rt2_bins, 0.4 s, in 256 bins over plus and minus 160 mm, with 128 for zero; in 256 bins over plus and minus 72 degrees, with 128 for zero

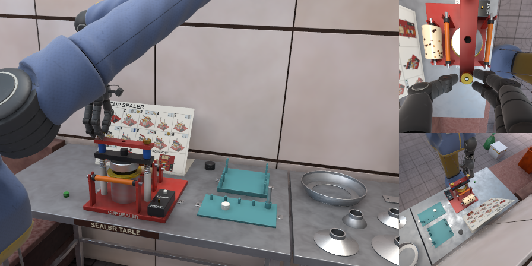R 601 -123 266, 0 0 -100, -100 3 0, 30, tips 0 -27 177, 15 25 178, -15 26 178. Base. Camera -452 -700 659, 93 20 -32, 22 -97 4

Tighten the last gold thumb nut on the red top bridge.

0 127 129 128 128 128 200 205 128 128 128 128 128 128 128 128 128 128 128 128
